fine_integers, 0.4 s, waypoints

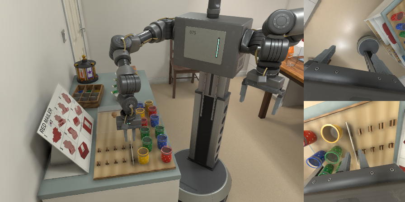R 603 -119 102, 1 0 -100, 69 -72 1, 24. L 408 352 358, 0 0 -100, -19 -98 0, 110. Base. Camera 1195 443 801, -69 -50 -52, -58 81 -1
60341,-11875,10241,29079,11754,59,2403,40832,35163,35842,31250,-3007,-33,11000,0,0,0

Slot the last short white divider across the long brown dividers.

60357,-11555,5896,28954,12074,62,2403,40828,35141,35852,31252,-3007,-33,11000,-4,0,0
